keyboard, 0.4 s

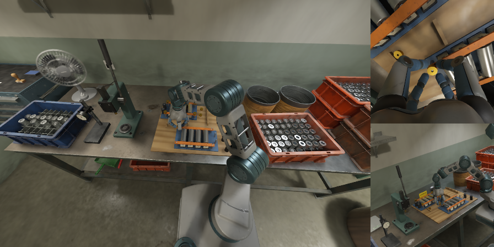R -43 643 517, 0 100 0, 16 0 -99, 31, tips 0 -25 157, 25 0 157, 0 25 157, -25 0 157. Base. Head 4 50. Camera 1543, 0 77 64, 100 0 0

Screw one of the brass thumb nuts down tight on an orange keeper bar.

> q8
